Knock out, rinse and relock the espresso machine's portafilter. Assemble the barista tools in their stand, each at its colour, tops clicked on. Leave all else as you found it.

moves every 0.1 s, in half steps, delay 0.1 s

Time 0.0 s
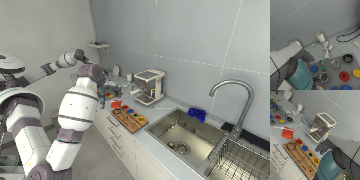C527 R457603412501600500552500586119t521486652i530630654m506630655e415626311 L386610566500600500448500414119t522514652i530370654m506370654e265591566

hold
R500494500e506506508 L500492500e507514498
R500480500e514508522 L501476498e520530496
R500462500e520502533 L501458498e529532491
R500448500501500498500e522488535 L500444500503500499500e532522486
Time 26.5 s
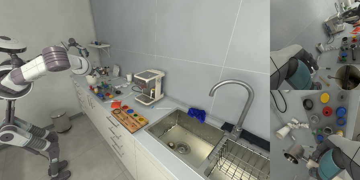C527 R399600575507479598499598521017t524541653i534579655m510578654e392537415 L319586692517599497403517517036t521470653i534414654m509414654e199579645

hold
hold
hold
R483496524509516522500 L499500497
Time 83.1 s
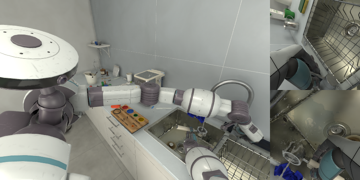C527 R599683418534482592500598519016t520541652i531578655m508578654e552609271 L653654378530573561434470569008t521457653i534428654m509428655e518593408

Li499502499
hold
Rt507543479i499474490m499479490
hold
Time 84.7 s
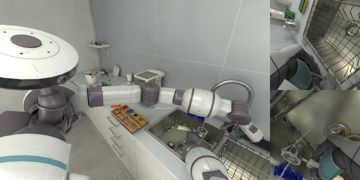C527 R599683418534482592500598519016t522541652i535578655m510578654e552609271 L653654378530573561434470569008t521457653i533428655m509428655e518593408

hold
hold
hold
Li500502499
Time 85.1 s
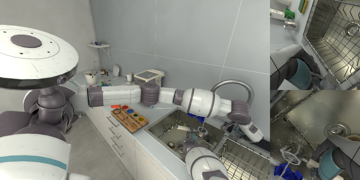C527 R599683418534482592500598519016t522541652i535578655m510578654e552609271 L653654378530573561434470569008t521457653i533428655m509428655e518593408

hold
hold
hold
hold
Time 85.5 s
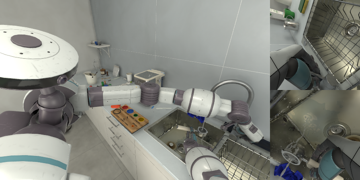C527 R599683418534482592500598519016t522541652i535578655m510578654e552609271 L653654378530573561434470569008t521457653i534428654m509428655e518593408

hold
hold
hold
hold
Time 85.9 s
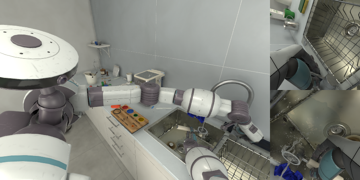C527 R599683418534482592500598519016t522541652i535578655m510578654e552609271 L653654378530573561434470569008t521457653i534428654m509428655e518593408

hold
hold
hold
hold
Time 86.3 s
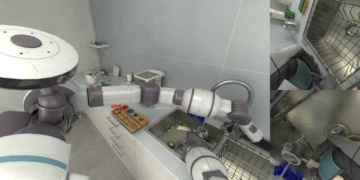C527 R599683418534482592500598519016t522541652i535578655m510578654e552609271 L653654378530573561434470569008t521457653i534428654m509428655e518593408

Li500502500
hold
hold
hold
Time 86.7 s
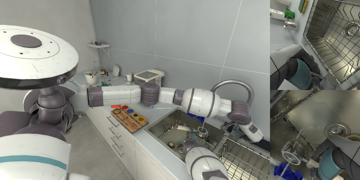C527 R599683418534482592500598519016t522541652i535578655m510578654e552609271 L653654378530573561434470569008t521457653i534428655m509428655e518593408

Li499502499
hold
hold
hold
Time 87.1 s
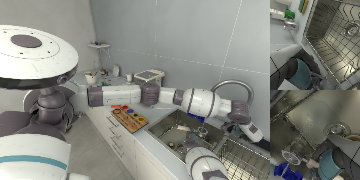C527 R599683418534482592500598519016t522541652i535578655m510578654e552609271 L653654378530573561434470569008t521457653i534428655m509428655e518593408

hold
hold
hold
hold
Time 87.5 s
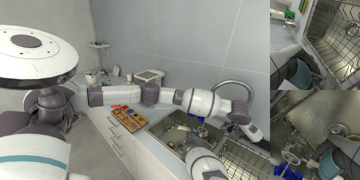C527 R599683418534482592500598519016t522541652i535578655m510578654e552609271 L653654378530573561434470569008t521457653i533428655m509428655e518593408

hold
hold
hold
hold
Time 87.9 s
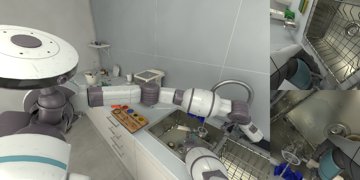C527 R599683418534482592500598519016t522541652i535578655m510578654e552609271 L653654378530573561434470569008t521457653i533428655m509428655e518593408

Ri495473489
hold
Li500502500
hold
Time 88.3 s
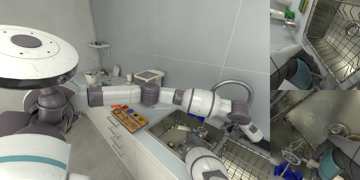C527 R599683418534482592500598519016t522541652i534578655m509578654e552609271 L653654378530573561434470569008t521457653i533428655m509428655e518593408

hold
hold
L492494510488500492500
L485486520479500482500e469508589
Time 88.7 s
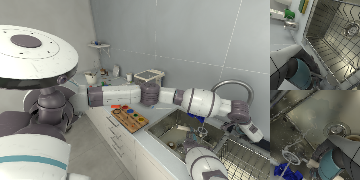C527 R599683418534482592500598520016t522541652i534578655m509578654e552609271 L653654378530574560434471569008t521457653i534428655m509428655e518593408

L482486528477500481500e466510592
L488492517i499503499
Li499503498
hold
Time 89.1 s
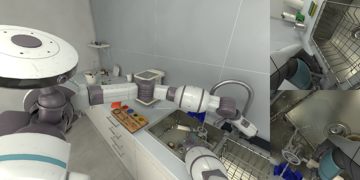C527 R599683419534482592500598519016t522541652i534578655m509578654e552609271 L650652382538577551431486571009t521457653i534427655m509428655e513594422

L501500496
hold
R497498503
Li500499501
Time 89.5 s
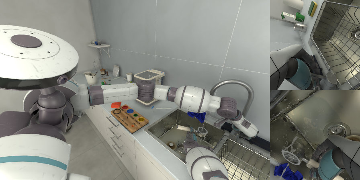C527 R599683418534482592500598519016t522541652i534578655m509578654e552609271 L651652381537577551431486571008t521457653i533429654m509428655e513594422

hold
L500500500i500499501
hold
hold
